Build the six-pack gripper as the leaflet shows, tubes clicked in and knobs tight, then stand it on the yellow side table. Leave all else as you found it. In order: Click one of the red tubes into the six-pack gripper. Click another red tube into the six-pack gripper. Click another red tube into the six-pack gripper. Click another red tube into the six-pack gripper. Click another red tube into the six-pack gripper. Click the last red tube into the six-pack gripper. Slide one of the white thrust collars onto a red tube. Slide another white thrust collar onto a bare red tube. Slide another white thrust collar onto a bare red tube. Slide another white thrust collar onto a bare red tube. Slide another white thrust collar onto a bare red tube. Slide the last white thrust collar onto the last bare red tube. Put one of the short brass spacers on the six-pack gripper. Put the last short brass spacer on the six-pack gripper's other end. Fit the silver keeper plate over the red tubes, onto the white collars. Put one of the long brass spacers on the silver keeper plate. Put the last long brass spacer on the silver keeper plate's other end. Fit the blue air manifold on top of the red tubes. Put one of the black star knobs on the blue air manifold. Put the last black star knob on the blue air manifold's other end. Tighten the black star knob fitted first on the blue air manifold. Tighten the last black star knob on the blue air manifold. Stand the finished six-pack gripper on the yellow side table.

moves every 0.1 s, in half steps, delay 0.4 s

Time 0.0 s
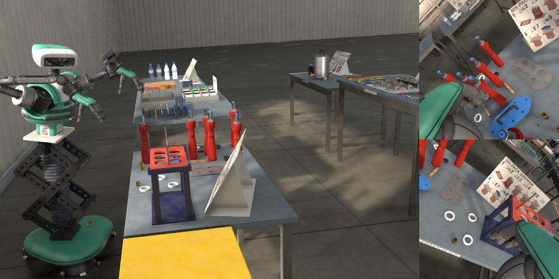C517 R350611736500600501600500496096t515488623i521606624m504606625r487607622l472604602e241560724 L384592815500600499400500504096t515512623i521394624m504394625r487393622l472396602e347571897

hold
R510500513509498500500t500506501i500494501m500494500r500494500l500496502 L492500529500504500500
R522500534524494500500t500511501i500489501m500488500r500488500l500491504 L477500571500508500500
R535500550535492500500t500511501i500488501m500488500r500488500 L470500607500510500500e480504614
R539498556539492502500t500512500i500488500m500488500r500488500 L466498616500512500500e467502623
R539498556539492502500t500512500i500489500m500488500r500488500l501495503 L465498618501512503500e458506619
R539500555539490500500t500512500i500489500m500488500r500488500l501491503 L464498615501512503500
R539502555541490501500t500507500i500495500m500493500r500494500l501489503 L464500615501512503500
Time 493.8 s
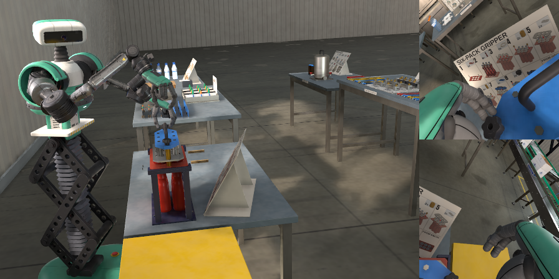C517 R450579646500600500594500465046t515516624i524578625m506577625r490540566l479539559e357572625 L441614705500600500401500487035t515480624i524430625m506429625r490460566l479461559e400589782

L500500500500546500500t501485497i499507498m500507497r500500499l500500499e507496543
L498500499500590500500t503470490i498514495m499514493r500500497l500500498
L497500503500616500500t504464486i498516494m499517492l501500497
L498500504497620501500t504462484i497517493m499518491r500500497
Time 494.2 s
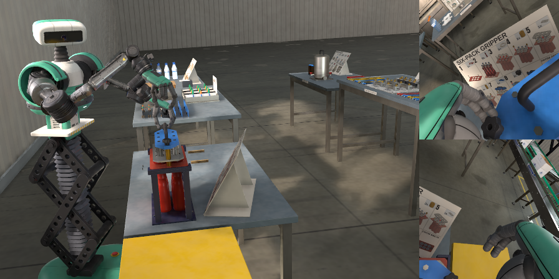C517 R450579646500600500594500465046t515516624i524578625m506577625r490540566l479539559e357572625 L441614704500600500401500487028t515477624i524434626m506433626r490460566l479461559e400589782

L499498502497622501500t503462483i497519493m500519491r500500497l501499497
L499498502497622501500
L500498500498622499500t502464484r500500497l500500498
L500498500497614501500r500499497l500500498
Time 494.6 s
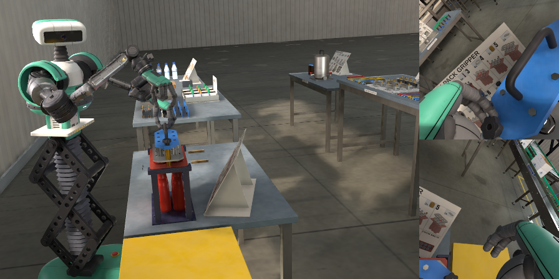C517 R450579646500600500594500465046t515516624i524578625m506577625r490540566l479539559e357571625 L441614704500600501411500545024t516474624i524435625m505435625r490460563l479461557e401589797

L498496499497576501500
L498496499497532501500
Lt500470488i497517494m500514494r500499498l500499498
Lt499471489
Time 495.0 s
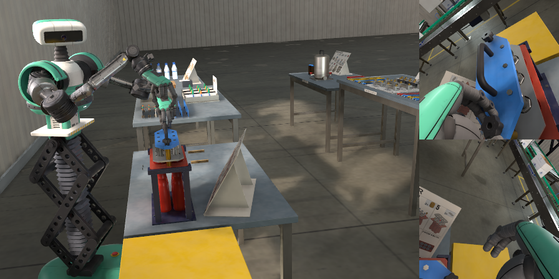C517 R450579646500600500594500465046t515516624i524578625m506577625r490540566l479539559e357571625 L441614705500600501464499593023t517473624i524434625m505435625r490460560l479460555e401588801

Lt500467486i497519493m500516493
L498498499501526498500t500464484i497521492m501518492r499499499l500499499
L498498499501570498500
L496496498500580500500r499499499
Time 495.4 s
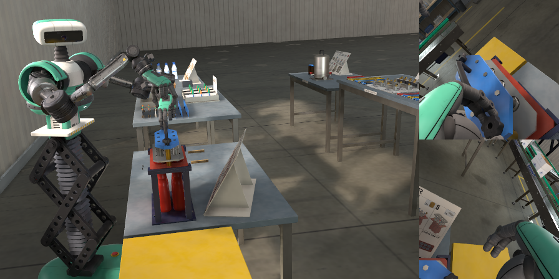C517 R450579646500600500594500465046t515516624i524578625m506577625r490540566l479539559e357571625 L441614705500600500496500600023t517473624i524434625m505435625r490459557l479460552e402586798

L496496500499550502500r500499499l500499500
L496496500500518500500
hold
hold
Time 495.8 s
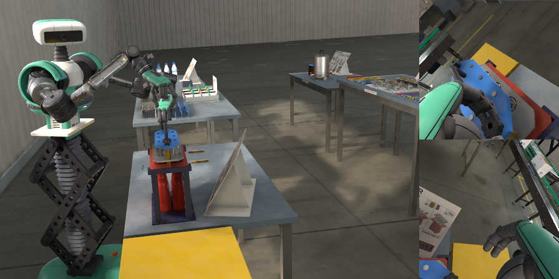C517 R450579646500600500594500465046t515516624i524578625m506577625r490540566l479539559e357571625 L441614705500600500524500597023t517473624i525435625m507435625r490458556l478459551e403584791

L497498501t499472490i497515495m499513495
L497500501t499490498i499505499m500505499
Lt500501500i500499500m500499500
L499500502t500501500i500499500
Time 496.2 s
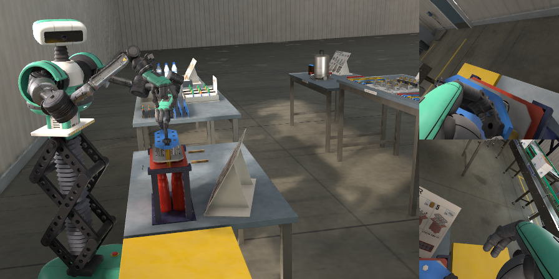C517 R450580646500600500594500465046t515516624i524578625m506577625r490540566l479539559e357571625 L441614704500600500537500593023t517473624i525435625m507435625r490457556l478458551e403583790

Lt500501500i500498500m501498500
L499500502500492500500t500501500i500498500m501498500
L499500502500458500500t500505500i500494500m500494500r500501501l500501501
L497500501500420500500t499510500i500490500m500488500r500501502l500500503
L497500501500396500500i499492500r500500505l500501504
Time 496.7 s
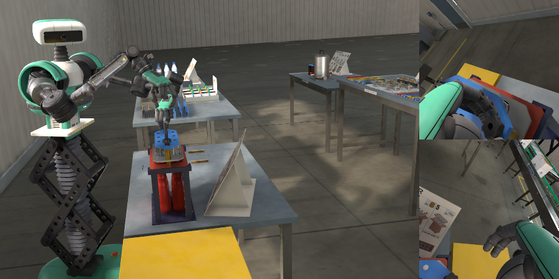C517 R450579646500600500594500465046t515516624i524578625m506577625r490540566l479539559e357571625 L441614704500600500538500593027t517476624i525433625m506434625r490457556l478458551e403583789

L498500499500392500500t499504500m500495500r500501504l501502506
L499500497500390500500r500501507
L499500497500390500500l501501502
L499500497500390500500t499499500r500501504l500500502
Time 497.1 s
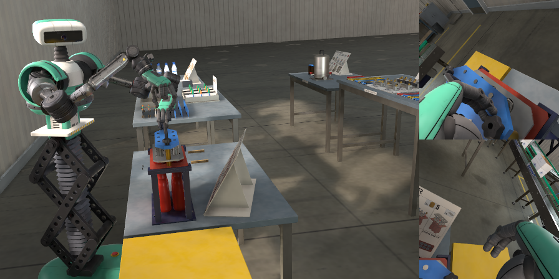C517 R450579646500600500594500465046t515516624i524578625m506577625r490540566l479539559e357571625 L441614705500600500503500600042t516482624i525425625m507425625r490458557l478458553e402587798

L501500498500392500500r500500502
L501498498501390498500
L501500498503390499500r500500501
L501500498502390501500e500482410
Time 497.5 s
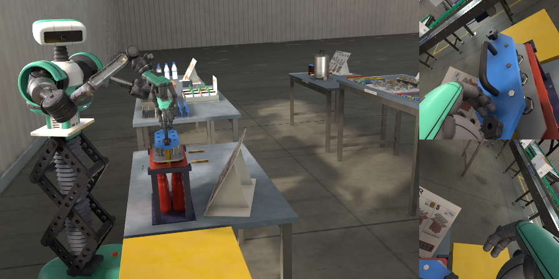C517 R450579646500600500594500465046t515516624i524578625m506577625r490540566l479539559e357571625 L441614704500600500434500575047t516485624i524423625m507423625r490459564l478460557e401589800

L500500500502396501500l501501501e508456418
L501498503503430499500
hold
hold
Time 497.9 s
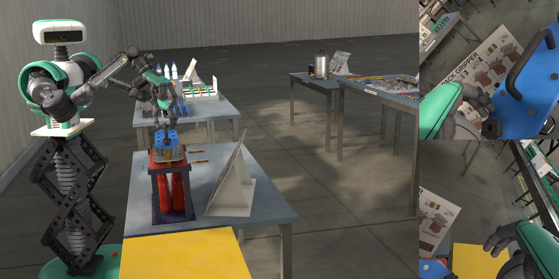C517 R450579646500600500594500465046t515516624i524578625m506577625r490540566l479539559e357571625 L441614704500600499400500509046t515484624i524423625m507423625r490460566l478460559e401589786

L499498502502500501500e503490499
hold
L500500500
hold
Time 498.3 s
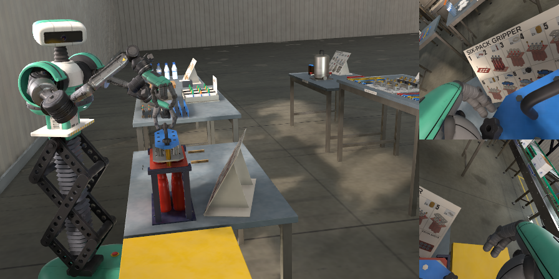C517 R450579646500600500594500465046t515516624i524578625m506577625r490540566l479539559e357572625 L441614704500600499405500470046t515484624i524423625m507423625r490460566l479461560e402584779

hold
hold
L502500501
hold
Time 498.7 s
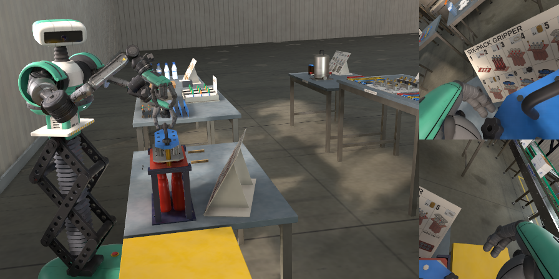C517 R450579646500600500594500465046t515516624i524578625m506577625r490540566l479539559e357572625 L441614704500600500405500470046t515484624i524423625m507423625r490460566l479461560e402583779

hold
hold
L498498499t500495500i500505500m500505500
L496496500e504490502
Lt500495500i500505500m500505500
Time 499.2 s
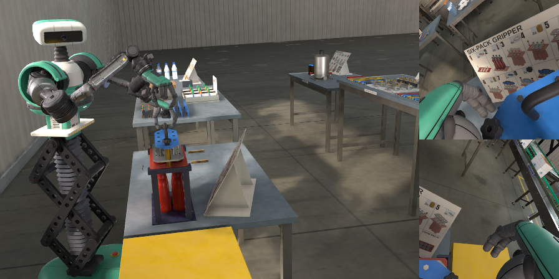C517 R450579646500600500594500465046t515516624i524578625m506577625r490540566l479539559e357572625 L442614704500600500405500470046t515484624i524423625m507423625r490460566l479461560e402583779

Lt500496500i500505500m500505500
Lt500496500i500505500m500505500
Lt500496500i500505500m500505500
Lt500501500i500505500m500505500
L500498500i500505500m500505500
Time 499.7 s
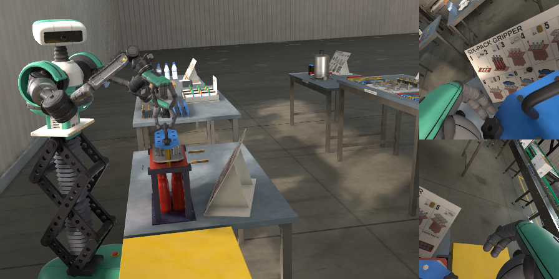C517 R450579646500600500594500465046t515516624i524578625m506577625r490540566l479539559e357572625 L441614704500600500405500470036t515479624i524428625m507428625r490460566l479461560e402582779

Li500505500m499500500
L500500500500508500500i500503500
L498500499500546500500t501486497i499505498m499506497r500500498l500500499e510490546
L498500499500590500500t502478495i498509497m500511496r500500497l501500497
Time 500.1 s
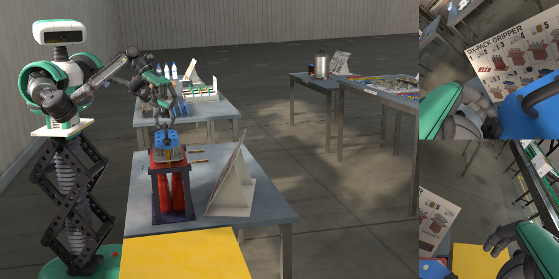C517 R450579646500600500594500465046t515516624i524578625m506577625r490540566l479539559e357572625 L441614704500600500405500470030t515479624i524435626m507433626r490460566l479461560e402582779

L497498503499616502500t502478494i498510496m500512496
L496498500497614501500t500475493i498513496m500512496r500500497l501499497
L496498498498574499500t498473491i498516494m500513495r500500497l501500497
L495498496498532499500t496470489i497520493m500514494
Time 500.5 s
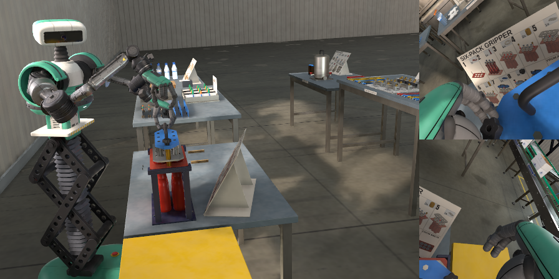C517 R450579646500600500594500465046t515516624i524578625m506577625r490540566l479539559e357572625 L441614704500600500401500489027t516477624i524436625m505434625r490460565l479461559e403581782

Lt496467487i497522492m500515493r500500497l500500498
Lt496463484i497523491m501517492r500500497l500500498
Ll500500498
L495498496499526502500t496464484r500499497l500499498
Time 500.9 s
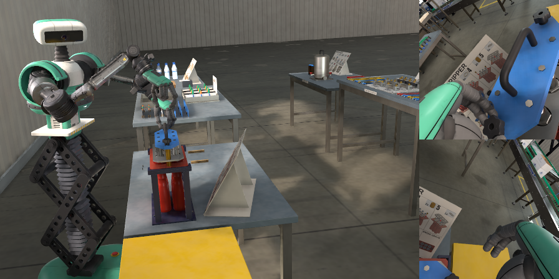C517 R450579646500600500594500465046t515516624i524578625m506577625r490540566l479539559e357571625 L442614705500600500413500550023t520474624i523435625m505437625r490460561l480461555e404581799

L493498495499570502500
L493498495500582500500
L493498495498552499500
Lt495464484r499499499l500499499
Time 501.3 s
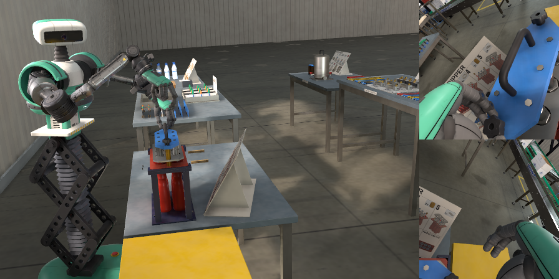C517 R450579646500600500594500465046t515516624i524578625m506577625r490540566l479539559e357571625 L442614705500600500416500554023t520474624i524435625m506437625r491460558l479461553e404581800

L493498497
hold
L493498497500508500500t494464484r500498499l500499500
L493498497502546501500
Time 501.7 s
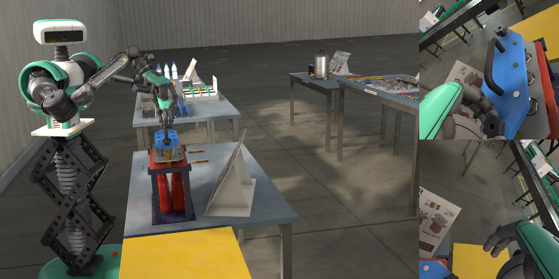C517 R450579646500600500594500465046t515516624i524578625m506577625r490540566l479539559e357571625 L442614704500600500441500581023t519474624i524435625m506437625r490459557l479460552e403581804

L491498496501582503500
L493498497499572502500
L492498499497536501500
hold
